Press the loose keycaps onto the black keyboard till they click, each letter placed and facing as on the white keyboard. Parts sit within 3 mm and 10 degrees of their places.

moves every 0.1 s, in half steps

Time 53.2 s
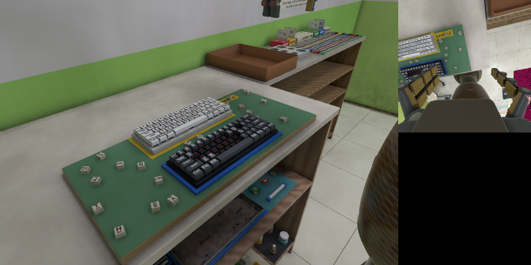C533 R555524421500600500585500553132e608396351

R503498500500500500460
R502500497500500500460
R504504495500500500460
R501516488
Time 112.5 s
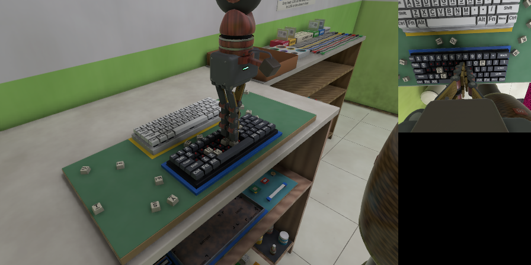C533 R513575366499600500574500567000e567418348

Re470518512
R503532500
hold
hold
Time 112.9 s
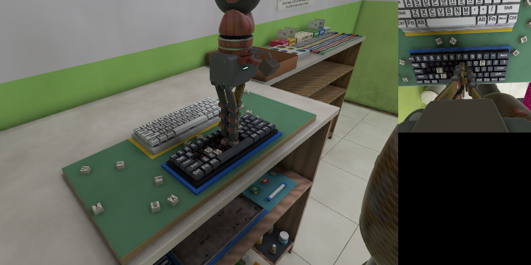C533 R513575366500600500574500567000e566418348

R503524500500502500516
R503512500
R503490500
R498466499502498501500
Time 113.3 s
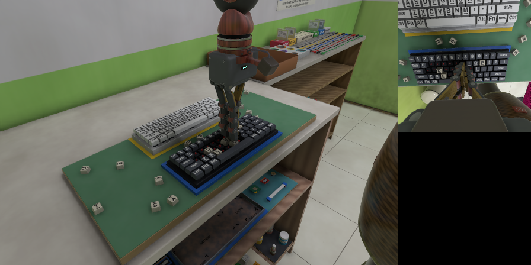C533 R513575367501600499575500567001e566417348

R488458496502492501500
R475468490502486501500
R447484484500480500500
R419494480500474500500
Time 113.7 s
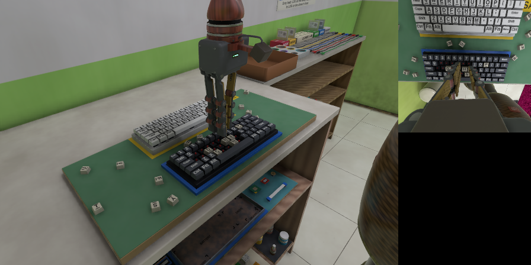C533 R506569365500600500568500574022e566415346

R403498478500470500500
R402498476499470502500
R402496476499470502500
R402496476500470503500
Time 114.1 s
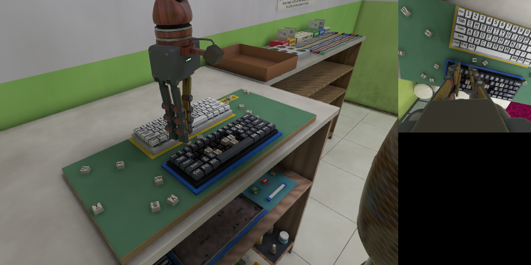C533 R487569360501600500552500586022e554423344

R400496475500470503500
R402496476499470502500
R402496476499472502500
R400496478500472503500
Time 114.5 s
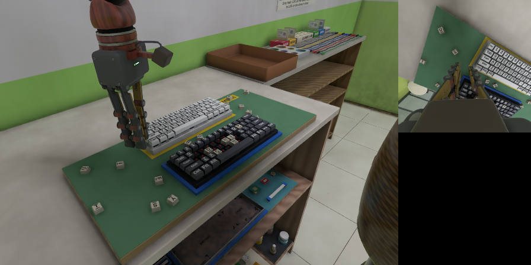C533 R461569355501600500529500596022e542433341

R402496476500470503500
R404498476500470503500
R416504480500472503500
R434512484500476503500
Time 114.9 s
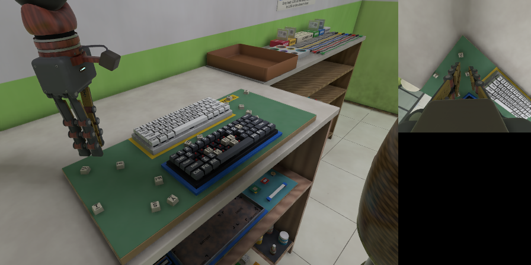C533 R440570350501600500506499600022e531447339

R462528490499484502500
R484538495499492502500
R496534499
R500522500
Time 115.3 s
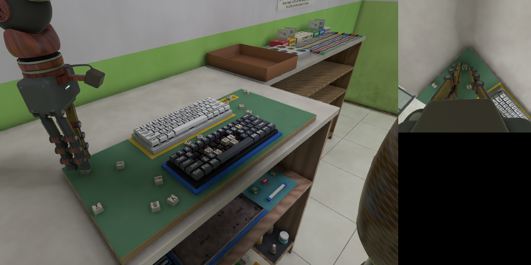C533 R434578348501600500498500600022e526456338

R504512501500500503500
R506508499
R503504500
R503504500
